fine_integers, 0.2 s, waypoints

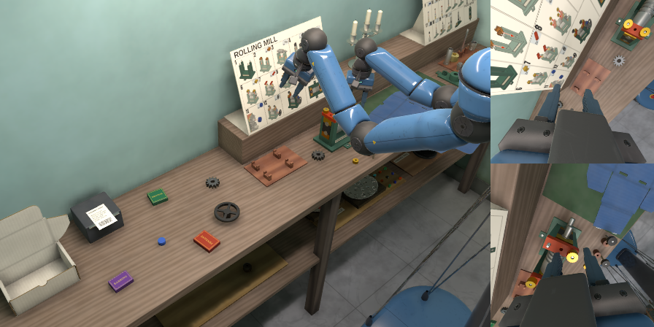R 639 -117 158, 0 0 -100, -79 -62 0, 42. L 696 177 317, 39 -2 -92, -88 -30 -36, 44. Base. Camera -272 1177 1224, 57 -48 -67, -64 -77 1
63930,-11733,15789,-28265,13711,52,4177,69568,17656,31692,-23280,17081,-4878,4375,0,0,0

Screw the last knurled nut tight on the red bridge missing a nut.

63781,-11606,17347,-28327,13285,-274,4177,69563,17650,31701,-23280,17081,-4878,4375,-1,6,-1
